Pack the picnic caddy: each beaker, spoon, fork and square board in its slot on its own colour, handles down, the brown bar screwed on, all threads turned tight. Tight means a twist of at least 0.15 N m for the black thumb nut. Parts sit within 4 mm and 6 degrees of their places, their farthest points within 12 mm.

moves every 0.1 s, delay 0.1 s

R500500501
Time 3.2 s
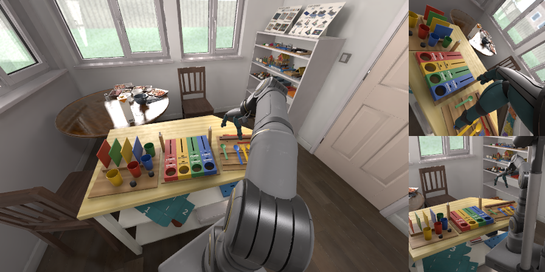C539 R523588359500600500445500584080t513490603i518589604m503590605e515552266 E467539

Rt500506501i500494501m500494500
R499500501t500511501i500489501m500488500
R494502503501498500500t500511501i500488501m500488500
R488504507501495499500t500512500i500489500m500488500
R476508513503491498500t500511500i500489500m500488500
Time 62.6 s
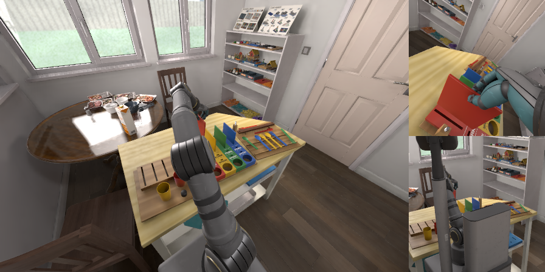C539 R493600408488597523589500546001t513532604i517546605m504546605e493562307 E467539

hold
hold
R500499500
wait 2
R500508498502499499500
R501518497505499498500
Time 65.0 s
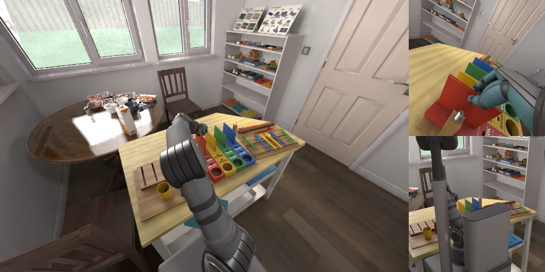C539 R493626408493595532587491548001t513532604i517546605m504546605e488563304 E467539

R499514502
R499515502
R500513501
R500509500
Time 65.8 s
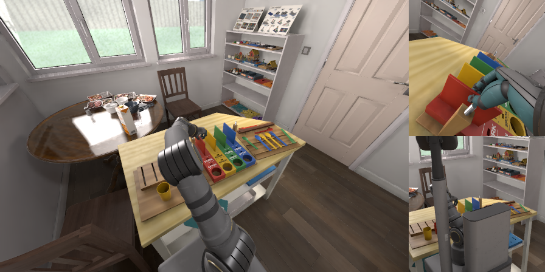C539 R493633408494596529587491548001t513532604i517546605m504546605e486566307 E467539

hold
Rt498493500i500509500m500510500
Rt498489499i499510500m501511499
Rt498486499i499510500m501511499
Rt499494500i500504500m500505500
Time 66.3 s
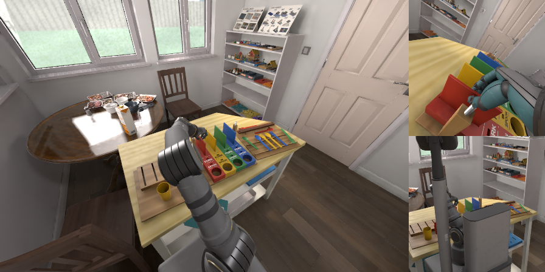C539 R493633408494596529587491548010t512528603i517552605m504552604e486566307 E467539

Rt500501501i501499500m499499501
Rt501505502i501496500m499496501
hold
hold
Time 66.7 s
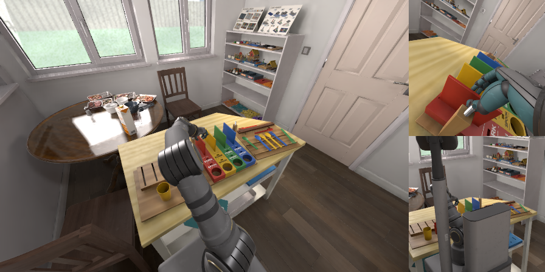C539 R497634406494596529587491548016t511525604i517554605m504554605e490567305 E467539

hold
hold
hold
R500496500
R500491500m500499501
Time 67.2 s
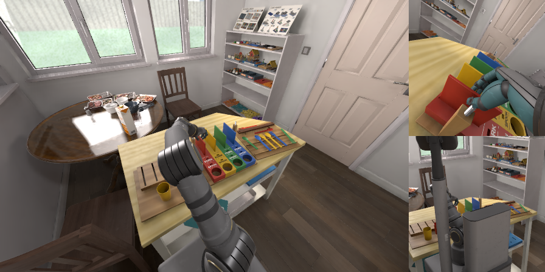C539 R493633408494596529587491548012t512527605i517552605m504553605e486566306 E467539

R500481500
R500473500
R501465501
R501463501
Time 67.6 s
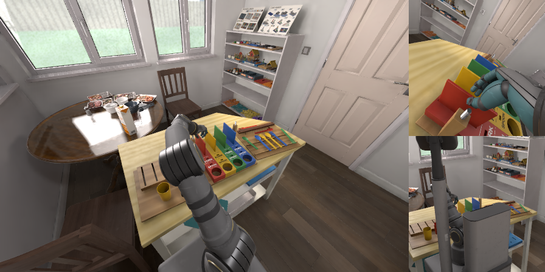C539 R493627408494596529587491548012t512527605i517552605m504552606e488564305 E467539

R501468501
R500476500
hold
R500494500
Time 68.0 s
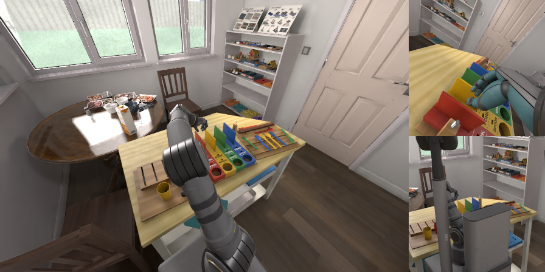C539 R493617408494596529587491548012t512527605i517552605m504552606e490562304 E467539

hold
hold
hold
B500498500
B498492500
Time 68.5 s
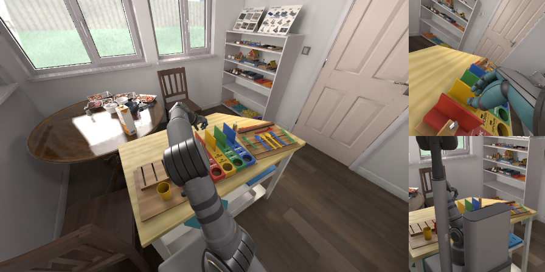C539 R493616408494596529587491548012t512527605i517552605m504552606e490562304 E467539

B496483500
B494473500
B492464500
R501500501 B490457500
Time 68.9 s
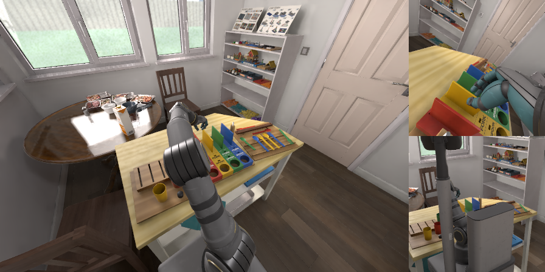C540 R496619407494596529587491548012t512527605i517552605m504552606e495565303 E467539

B489450500
B488443500
B486437499
B485433499
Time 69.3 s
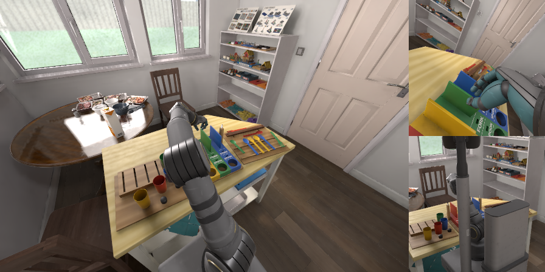C539 R502614410494596529587491549012t512527605i517552605m504552606e503561307 E467539

B485431500
B485429500
B484429500
B484429500
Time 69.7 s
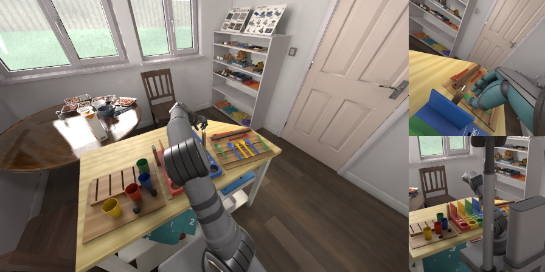C540 R504617408494596529587491548012t512527605i517552605m504552606e504564305 E467539

B485432500
B486435500
B487439499
B488444499
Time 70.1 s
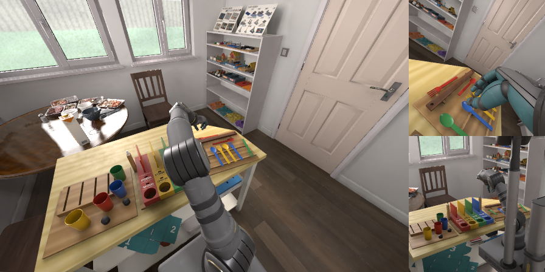C539 R498616407494596529587491548012t512527605i517552605m504552606e498563304 E467539

B489451500
B491459500
B492468500
B494476500
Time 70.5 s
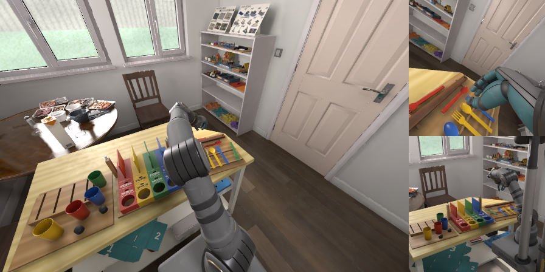C539 R496614409494596529587491549012t512527605i517552605m504552606e494560304 E467539

B497485500
hold
hold
hold
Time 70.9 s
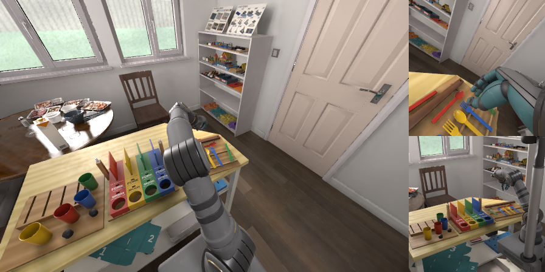C539 R493615408494596529587491549012t512527605i517552605m504552606e490561304 E467539

hold
hold
Rt501497500i500502500m500503500
R500501500499500500500t501495500i500504500m500504500
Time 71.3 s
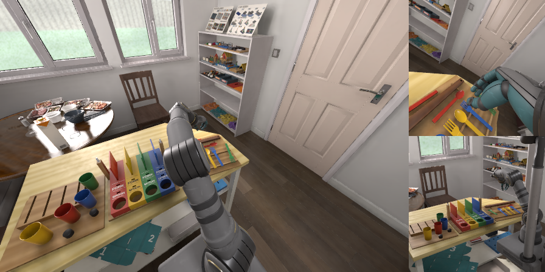C539 R495618413494596529587491549012t512527605i517552605m504552606e493564308 E467539

R501506497497501500500
R502512494495502499500
R504523488491504498500
R506533484486505497500
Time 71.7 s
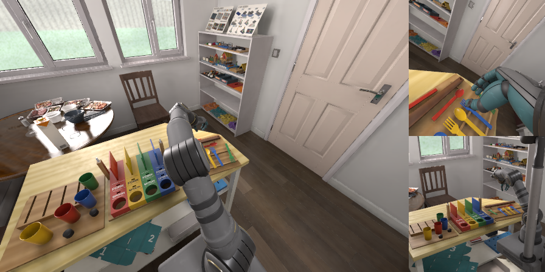C539 R495621411495597525588492548020t513523605i518556605m504556606e492565309 E467539

R507541480483506497500
R508545478482507497500
R508545477482507497500
R507543478483507496500
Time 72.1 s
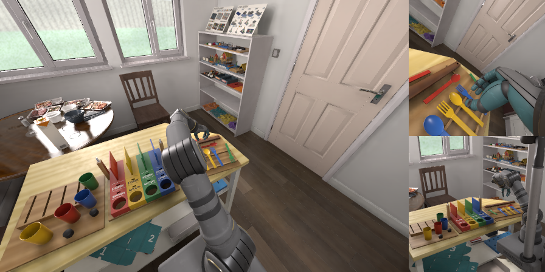C539 R498632405499600510590497543021t513523605i518556605m504556606e490568312 E467539

R506534483486506497500
R505525488490504498500
R503514493494502499500
hold
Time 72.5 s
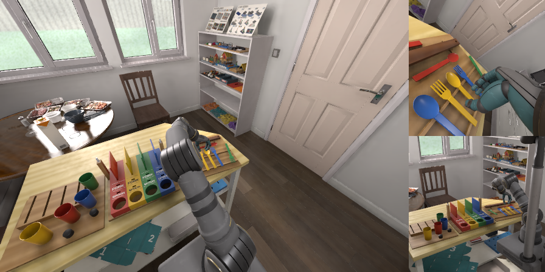C539 R498644389503600493593500536021t513523605i518556605m504556606e485572308 E467539

hold
R500500500
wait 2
R500506500
R501513500
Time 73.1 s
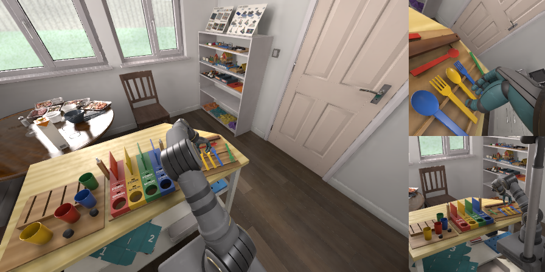C539 R500647397503599490593500536021t513523605i518556605m504556606e488573317 E467539

R501524500
R500531500500501500500
R500532500
R500528500
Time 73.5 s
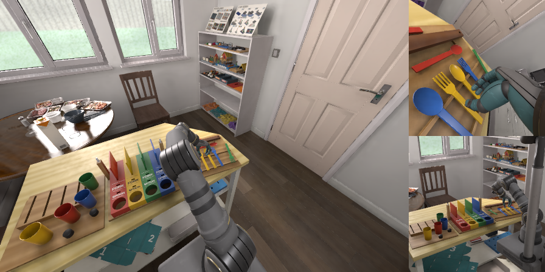C539 R500653397504599490593500536021t513523605i518556605m504556606e486575319 E467539

R500520500
R500512500
R500506500
hold
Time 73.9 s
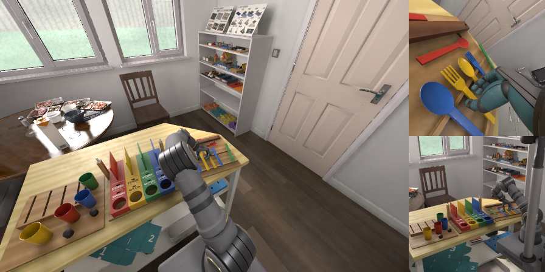C539 R498660388503599490594500535021t513523605i518556605m504556606e482578312 E467539

hold
hold
Rt500506500i500497500m500496500
hold
Rt501506500i501497500m500496500
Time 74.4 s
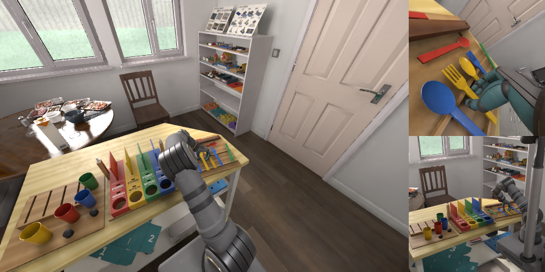C539 R500662397503599490593500536017t513525605i518555605m504554606e485579321 E467539

Ri500497500m500497500
Rt500502500i500497500
Rt500503499i500497500m499497499
Rt500505499i500497500m499496498
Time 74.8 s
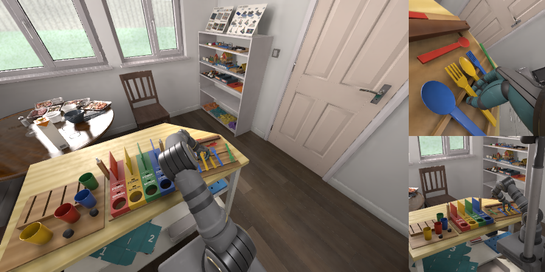C539 R500662397503599490593500536011t513528605i518552605m504551606e485579321 E467539

Ri500497500m499495498
Rt500507498m500494497
R501500500t499507498i500496500
Ri500496499m501495498
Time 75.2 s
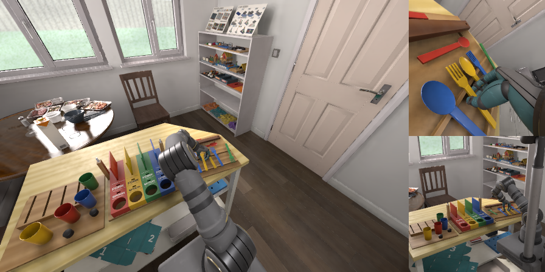C539 R500662397503599490593500536009t513528605i518552606m503549605e485579321 E467539

Ri500494499
hold
R500500500
hold
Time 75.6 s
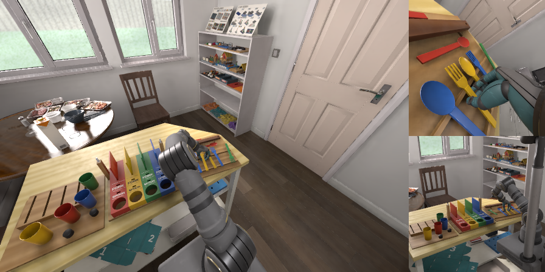C539 R500662397503599490593500536009t513528605i518550606m503549605e485579321 E467539

R500499500
R500497500
R500492500
R499487500500499500500
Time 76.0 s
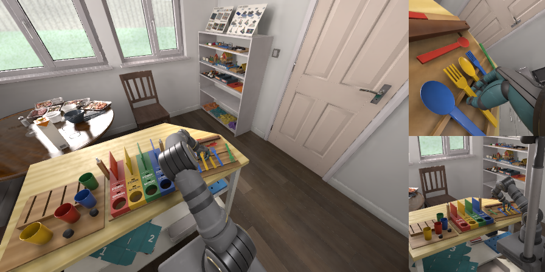C539 R500661397503599490593500536009t513528605i518550606m503549605e485579321 E467539

R498481499501498502500
R494479497502495506500
R489479494503492510500
R484482491504489514500
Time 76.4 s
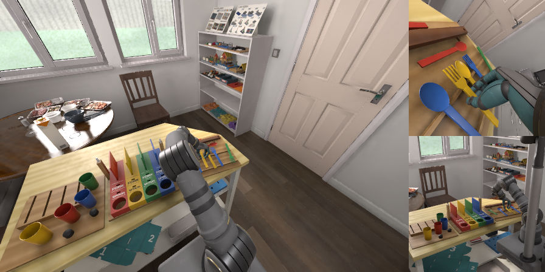C539 R496654387498600492592505539009t513528605i518550606m503549605e485572308 E467539

R482484490505488516500
R480486489507487518500
R480486489508487518500
R479486489508487518500
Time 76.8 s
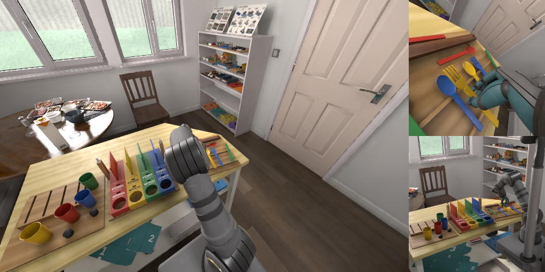C539 R492650393482598497584517552009t513528605i518550606m503549605e492566311 E467539

R478486489509487518500
R478486489510488518500
R478486488511488518500
R477485488512489517500
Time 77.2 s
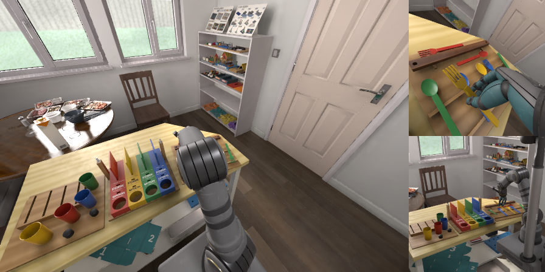C539 R484645390462593503570526566009t513528605i518550606m503549605e501559303 E467539

R476485488513490517500
R475485487514491517500
R475486487514491517500
R475486487515493516500
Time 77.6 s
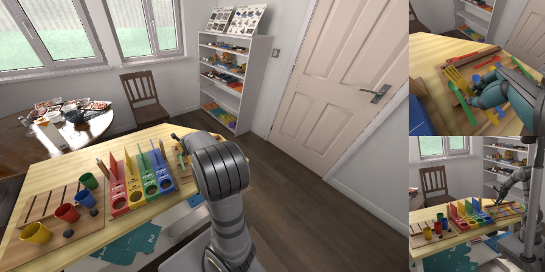C539 R474639385442580512554527579009t513528605i518550606m503549605e510554294 E467539

R475485487516494516500
R472485486516495516500
R472485485517496516500
R470485484517498515500
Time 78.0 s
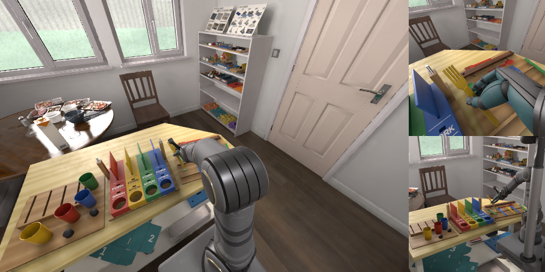C539 R464634381427565521544521587009t513528605i518550606m503549605e514553290 E467539

R470485484518501515500
R469485484518503514500
R468485485518505514500
R467484484518506514500
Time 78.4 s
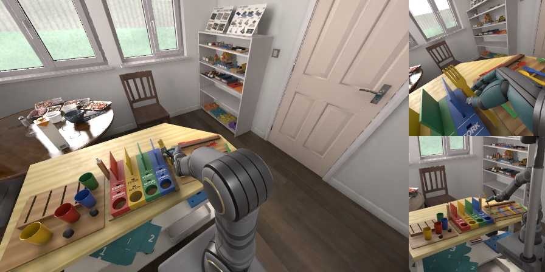C539 R455629376419548533543511589009t513528605i518550606m503549605e514553288 E467539

R466483483517509513500
R464483482517511512500
R463482482515514511500
R462482482514516510500e463509500
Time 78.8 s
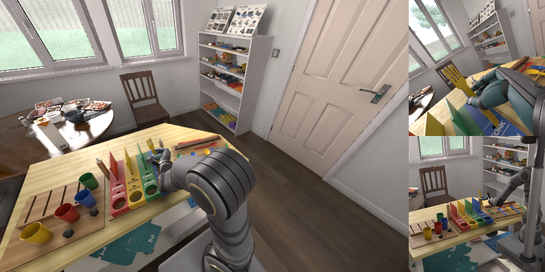C539 R442622370418526552553499585009t513528605i518550606m503549605e506554290 E467539

R461481482511518509500
R460481481509520508500
R461480481506522507500
R462481481503522505500
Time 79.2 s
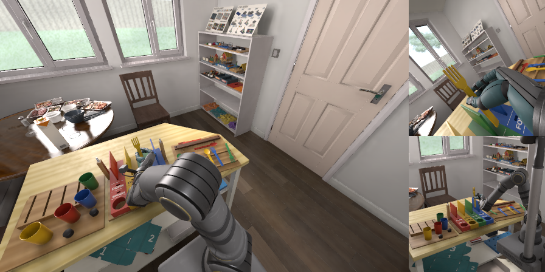C539 R430615365428512568569496573009t513528605i518550606m503549605e496557289 E467539

R462482482500522504500
R466484484498520503500
R473487487498517502500
R483491492498511501500
